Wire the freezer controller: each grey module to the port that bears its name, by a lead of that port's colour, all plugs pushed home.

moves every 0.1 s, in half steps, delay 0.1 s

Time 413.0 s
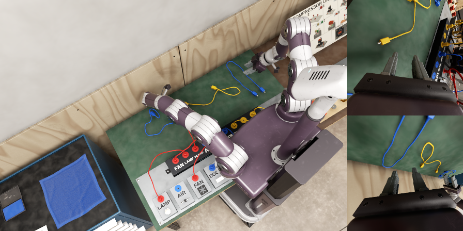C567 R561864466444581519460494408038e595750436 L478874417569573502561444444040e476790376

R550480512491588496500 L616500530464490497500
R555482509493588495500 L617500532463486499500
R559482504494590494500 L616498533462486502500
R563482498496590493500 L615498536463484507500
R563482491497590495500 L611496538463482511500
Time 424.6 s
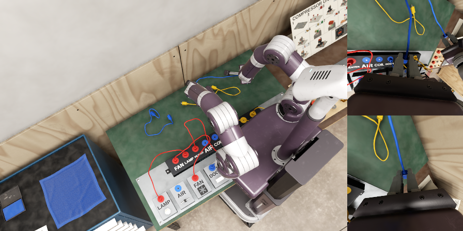C567 R549851448499587550492450586015e572737403 L507831400534591524580458543015e516736341

R426464451507474526500 L452474390507512496500
R429466445505472527500 L452478390511510499500
R435468438504470528500e530502472 L450482391513508500500e466436484
R438468431501470527500 L449486389515506503500e465448485
R441470425498468526500 L445494384516504505500e476474472
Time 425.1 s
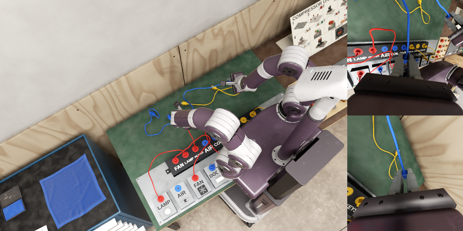C567 R533843435469580551484443580015e580736394 L496826375537588530583454532015e514727333

R445472418496468527500e500478484 L446496384516504509500e487494464
R453474409492468527500e500482487 L453496387514504513500e486496466
R459478406488466525500e502486487 L455496388515502515500e491498482
R465484405486466521500e501490488 L456498385514500517500
R471488404483468518500e490492490 L456502385515502519500e488506477
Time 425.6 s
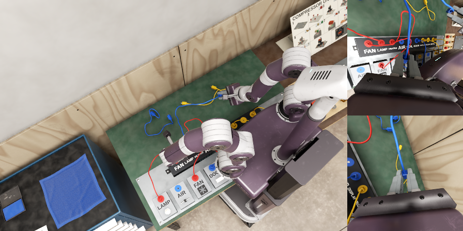C567 R520837412439572533474443578015e581731389 L482826344529585544588458523015e510724324

R474490405481468515500e485492490 L453506384513504520500
R478496405481468510500e486498491 L451510383512504523500
R479504411480470506500e473502492 L448516387511506524500
R482512416479472502500e462508493 L446524391511510524500
R482528428477476499500 L449542400512514526500
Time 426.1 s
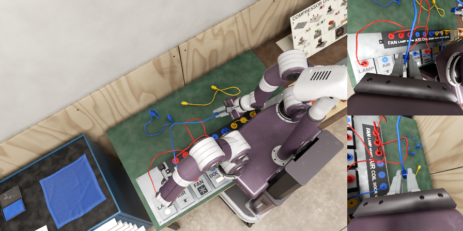C567 R514836387427569503458452577015e577730386 L470829314514583554595474516015e501729310

R479546441477478494500e466516500 L452562415514516526500e436556407
R483568459474478494500e412554518 L460582435517518523500e435576408
R490586481469482494500e379574540 L475600459521522518500e437600416
R496596497460486494500 L485610481526522515500e438616420
R498594505452488496500 L493612495533522511500
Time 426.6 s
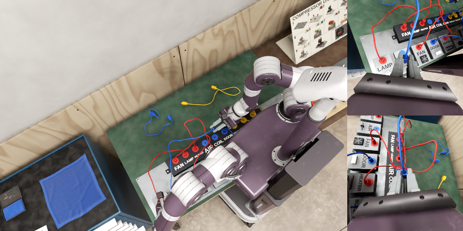C567 R510852375433569473442474577015e558741389 L460849296509574566600492496015e485747288

R502578508453490498500 L498594501534518509500
R505554509463494499500 L500566500529512507500
R504528507478496501500 L502534499518506504500
R503512505 L504514498
hold
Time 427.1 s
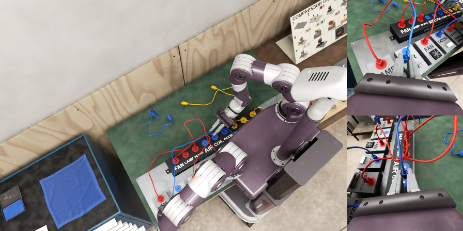C567 R510867375437558448436500577015e542765408 L459867296514558581598500483015e475774274

hold
hold
hold
L501498502
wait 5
R504500503 L502498504
R505500504
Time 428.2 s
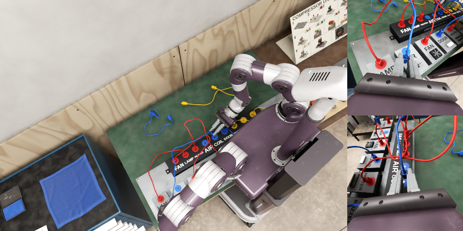C567 R510867376437558448436499577015e542765409 L459868296514558581599500483015e475775273

hold
hold
hold
R486502487 L509502520
R471506472 L513506541
R463508465 L516510551
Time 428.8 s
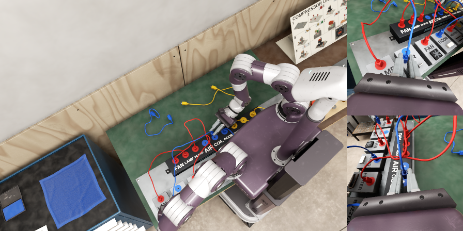C567 R508868374437558448436499577015e540766406 L460868299514558581599500483015e474774275

R463508465 L516510551
R472508474 L514510538
R484510483 L509512525
R494512494 L504512512
R500512500 L503510505
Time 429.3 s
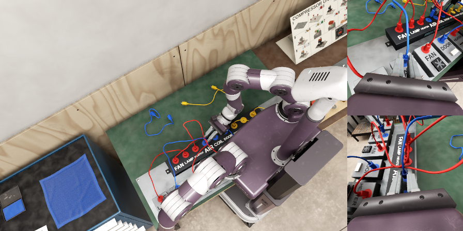C567 R501871367437558448436499577015e536768399 L463871308514558581599500483015e473774278

R503510501 L503510501
R503510501 L503510501
R503512501499500498500 L503510501
R503514501 L502512504
R503512501
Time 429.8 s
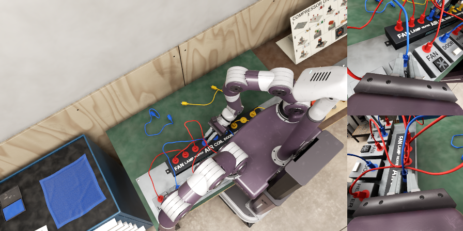C567 R500873367436556447436499577015e535771399 L463874309514557581599501483015e472776277

hold
R503506501
hold
hold
hold
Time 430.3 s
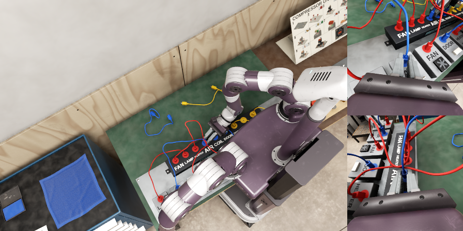C567 R500874367436556447436499577015e535772399 L463874309514557581599501483015e472777277

hold
hold
hold
L502506504
L502500504
